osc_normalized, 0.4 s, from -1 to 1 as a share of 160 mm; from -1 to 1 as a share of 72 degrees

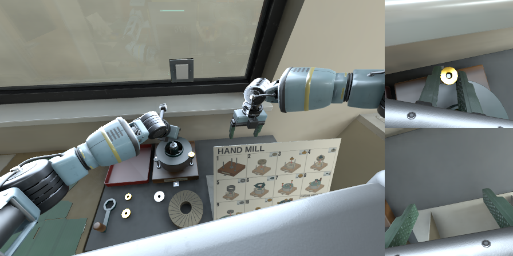R 486 -320 962, -1 -1 -100, -12 -99 1, 97. L 594 -29 922, 52 -32 -79, -51 -86 0, 24. Base. Head -12 45. Camera 107 -17 1434, 69 -15 -71, -21 -98 0

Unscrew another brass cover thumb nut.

[0.000, 0.000, 0.000, 0.000, 0.000, 0.000, -0.76, 0.003, -0.002, 0.000, 0.002, 0.002, 0.050, 0.71, 0.000, 0.000, 0.000, 0.000, 0.000]
